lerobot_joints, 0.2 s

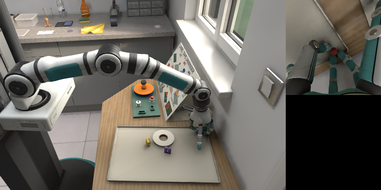R joints -6 72 47 0 52 2, 819 72 22, 16 1 -99, 98 7 16, 23, tips 0 -19 147, 111 -36 131, 11 16 147, -12 16 147, -112 -36 130. Torso joints 650. Base. Camera 590 -693 820, -6 79 -60, 100 6 -2
{"j1.pos": -5.5, "j2.pos": 71.6, "j3.pos": 47.0, "j4.pos": -0.5, "j5.pos": 52.2, "j6.pos": 1.6, "grip.pos": 14, "thumb_x.pos": 0.0, "thumb_y.pos": -19.3, "thumb_z.pos": 146.5, "index_x.pos": 111.5, "index_y.pos": -36.0, "index_z.pos": 130.6, "middle_x.pos": 11.1, "middle_y.pos": 15.6, "middle_z.pos": 146.9, "ring_x.pos": -11.8, "ring_y.pos": 15.6, "ring_z.pos": 146.8, "little_x.pos": -112.0, "little_y.pos": -36.1, "little_z.pos": 130.1, "t1.pos": 650.2, "forward.pos": 0.0, "left.pos": 0.0, "turn_left.pos": 0.0}

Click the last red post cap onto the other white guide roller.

{"j1.pos": -5.5, "j2.pos": 71.7, "j3.pos": 47.0, "j4.pos": -0.5, "j5.pos": 52.1, "j6.pos": 1.6, "grip.pos": 9, "thumb_x.pos": 0.0, "thumb_y.pos": -14.8, "thumb_z.pos": 146.5, "index_x.pos": 113.9, "index_y.pos": -36.7, "index_z.pos": 127.9, "middle_x.pos": 8.0, "middle_y.pos": 11.0, "middle_z.pos": 146.9, "ring_x.pos": -8.3, "ring_y.pos": 11.6, "ring_z.pos": 146.7, "little_x.pos": -112.8, "little_y.pos": -36.3, "little_z.pos": 129.3, "t1.pos": 650.2, "forward.pos": 0.2, "left.pos": 0.0, "turn_left.pos": 0.0}
